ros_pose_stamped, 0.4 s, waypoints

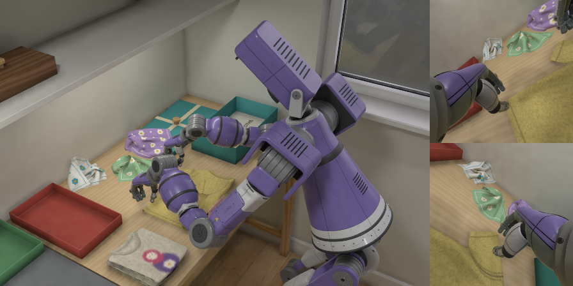R 623 -49 59, 0 0 -100, 100 0 0, 35, tips 15 22 124, 21 72 125, 4 72 125, -12 72 121. L 575 187 59, 0 0 -100, -100 0 0, 27, tips 15 -26 125, 21 -68 125, 4 -68 126, -12 -69 121. Base. Camera -424 1304 1281, 44 -70 -55, -85 -53 0
right_pose: {position: {x: 0.6230, y: -0.0489, z: 0.0588}, orientation: {x: -0.707, y: -0.707, z: 0.002, w: 0.000}}
right_gripper: {position: 0.0352}
right_thumb: {thumb_x: 0.0152, thumb_y: 0.0215, thumb_z: 0.1244}
right_index: {index_x: 0.0214, index_y: 0.0718, index_z: 0.1254}
right_middle: {middle_x: 0.0037, middle_y: 0.0716, middle_z: 0.1252}
right_ring: {ring_x: -0.0123, ring_y: 0.0723, ring_z: 0.1213}
left_pose: {position: {x: 0.5748, y: 0.1867, z: 0.0593}, orientation: {x: 0.707, y: -0.707, z: -0.001, w: 0.002}}
left_gripper: {position: 0.0273}
left_thumb: {thumb_x: 0.0149, thumb_y: -0.0258, thumb_z: 0.1246}
left_index: {index_x: 0.0209, index_y: -0.0683, index_z: 0.1252}
left_middle: {middle_x: 0.0043, middle_y: -0.0681, middle_z: 0.1256}
left_ring: {ring_x: -0.0123, ring_y: -0.0686, ring_z: 0.1213}
base: {forward: 0.0000, left: 0.0000, turn_left: 0.000}

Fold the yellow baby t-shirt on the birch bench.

right_pose: {position: {x: 0.6404, y: -0.0419, z: 0.0473}, orientation: {x: -0.707, y: -0.707, z: -0.001, w: -0.002}}
right_gripper: {position: 0.0355}
right_thumb: {thumb_x: 0.0152, thumb_y: 0.0213, thumb_z: 0.1243}
right_index: {index_x: 0.0215, index_y: 0.0724, index_z: 0.1255}
left_pose: {position: {x: 0.5873, y: 0.1881, z: 0.0472}, orientation: {x: 0.708, y: -0.707, z: 0.000, w: 0.000}}
left_gripper: {position: 0.0277}
left_thumb: {thumb_x: 0.0151, thumb_y: -0.0255, thumb_z: 0.1246}
left_index: {index_x: 0.0208, index_y: -0.0684, index_z: 0.1253}
left_middle: {middle_x: 0.0043, middle_y: -0.0682, middle_z: 0.1257}
left_ring: {ring_x: -0.0123, ring_y: -0.0685, ring_z: 0.1213}
base: {forward: -0.0001, left: 0.0000, turn_left: 0.000}
